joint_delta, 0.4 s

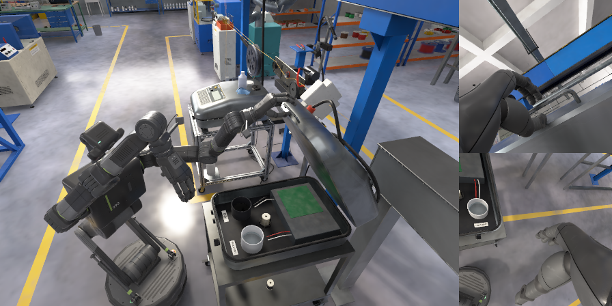R joints 144 -15 -91 10 -76 116 -153, 481 2 1128, -31 0 -95, 95 0 -31, 96, tips 15 -12 123, 21 106 124, 4 106 125, -13 107 122, -28 104 102. L joints 101 27 -28 63 -22 -51 35, 683 447 1254, 77 60 -22, -18 -13 -97, 25, tips 16 -28 124, 23 -68 125, 6 -67 125, -10 -40 66, -21 -39 59. Torso joints 229. Camera 927 -393 1710, -41 66 -62, 85 52 -1

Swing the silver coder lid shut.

R500495499490499501495500 L480506503535500481499489t499495501i500506500m500508500r500499499l500500500
